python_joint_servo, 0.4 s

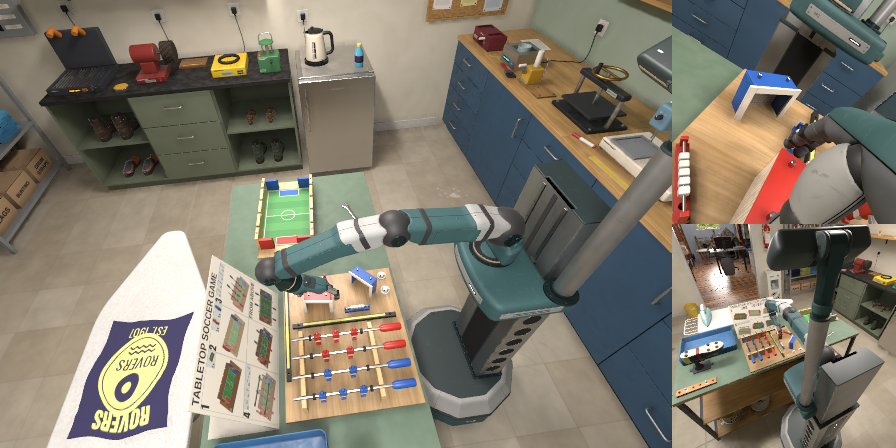R joints -4 71 39 108 -165, 618 13 86, -2 -16 -99, -99 15 0, 96, tips 15 -12 123, 21 106 124, 4 106 125. Torso joints 680. Base. Camera 585 600 1053, -5 -67 -74, -99 12 -4
arm.servo_j([-0.065, 1.239, 0.689, 1.877, -2.873])
arm.gripper.move(0.096)
arm.move_thumb(0.015, -0.012, 0.123)
arm.move_index(0.021, 0.106, 0.124)
arm.move_middle(0.004, 0.106, 0.125)
torso.move(0.680)
base.move(0.000, 0.000, 0.000)

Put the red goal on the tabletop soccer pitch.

arm.servo_j([-0.066, 1.238, 0.690, 1.877, -2.873])
arm.gripper.move(0.088)
arm.move_thumb(0.015, -0.004, 0.124)
arm.move_index(0.021, 0.097, 0.126)
arm.move_middle(0.004, 0.099, 0.125)
